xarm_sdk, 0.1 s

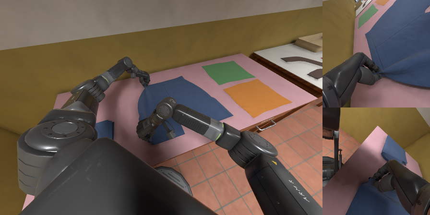R 206 217 880, 0 0 -100, -75 66 0, 0, tips 14 38 124, 21 51 126, 6 51 127, -13 47 122, -28 49 109. L 551 488 852, 0 0 -100, -83 56 0, 1, tips 16 -35 125, 22 -51 126, 4 -51 125, -13 -47 122, -28 -49 110. Base. Head 32 52. Camera 66 44 1409, 51 32 -79, 52 -85 -1
right.set_servo_cartesian([205.8, 216.7, 880.4, -179.7, -0.1, -131.2])
right.set_gripper_position(0)
right.move_thumb(14.2, 38.3, 124.2)
right.move_index(20.6, 51.1, 125.7)
right.move_middle(5.7, 51.1, 127.2)
right.move_ring(-12.6, 47.1, 121.5)
right.move_little(-27.6, 48.9, 109.5)
left.set_servo_cartesian([550.7, 488.0, 851.7, 180.0, -0.1, -124.4])
left.set_gripper_position(11)
left.move_thumb(15.7, -34.8, 125.0)
left.move_index(21.8, -50.8, 125.8)
left.move_middle(4.1, -51.3, 125.1)
left.move_ring(-12.5, -46.9, 122.1)
left.move_little(-27.7, -49.1, 109.7)
base.move(0.0, 0.0, 0.0)
head.move(31.5, 51.5)

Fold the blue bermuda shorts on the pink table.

right.set_servo_cartesian([217.0, 208.7, 898.4, -179.6, -0.2, -131.1])
right.move_thumb(20.0, 75.1, 104.2)
right.move_index(18.9, 31.0, 115.6)
right.move_middle(4.9, 37.2, 119.3)
right.move_ring(-12.5, 47.1, 121.1)
right.move_little(-27.5, 48.8, 109.5)
left.set_servo_cartesian([553.8, 485.7, 860.0, 180.0, 0.0, -124.4])
left.set_gripper_position(0)
left.move_thumb(20.1, -75.6, 103.5)
left.move_index(18.2, -28.3, 114.6)
left.move_middle(4.9, -41.8, 120.2)
left.move_ring(-12.4, -47.3, 121.9)
left.move_little(-27.6, -49.5, 109.6)
base.move(0.1, 0.0, 0.0)
